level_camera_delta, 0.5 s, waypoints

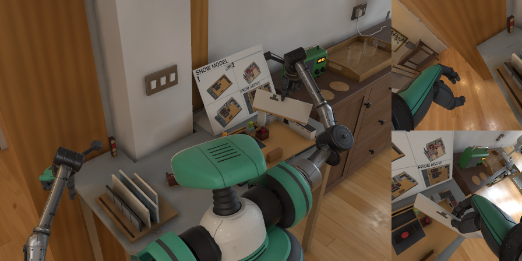R 344 852 1373, -16 97 -16, 40 21 89, 3, tips 16 38 124, 24 56 125, 7 56 125, -10 43 56, -22 41 51. L -405 866 867, 1 100 0, 77 0 -64, 42, tips 15 -18 124, 24 -75 125, 6 -75 125, -10 -40 66, -21 -39 60. Base. Camera 1070, -1 59 80, 100 1 0

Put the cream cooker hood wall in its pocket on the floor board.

R601513571498550502497t502514495i499494498m499493497r500499500l501499501 L499501500500500500501t500500500m500500500r500500500l500500500 B500500500
